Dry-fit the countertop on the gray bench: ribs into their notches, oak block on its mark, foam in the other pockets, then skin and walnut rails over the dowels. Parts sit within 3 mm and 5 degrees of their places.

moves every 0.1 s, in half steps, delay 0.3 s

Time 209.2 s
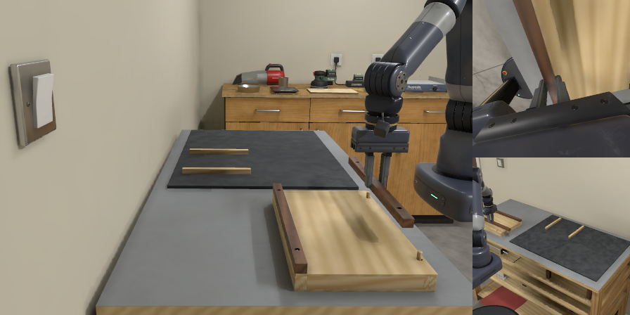C515 R579583481500600500400500500019e628469523

R502524488
R501508498
hold
hold
R499498502
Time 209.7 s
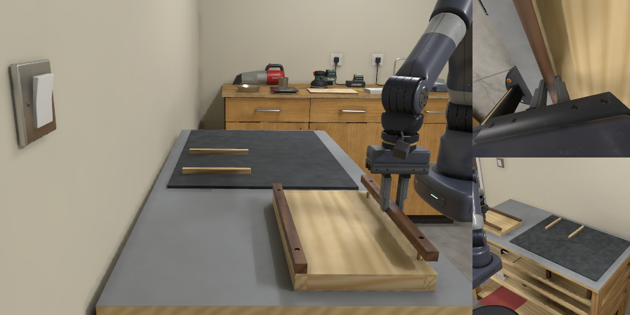C515 R581588463500600500400500500019e625475512

hold
hold
hold
R501498503
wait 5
R501498504500498500500
R500500506500496500500
R501504504
R501506503
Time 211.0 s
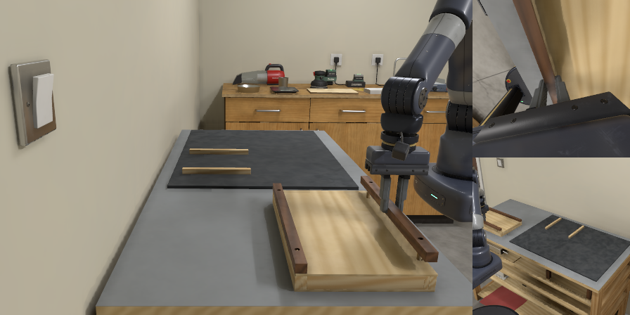C515 R581588463500600499400500500019e625475512

R501506503
R499506502
hold
hold
hold
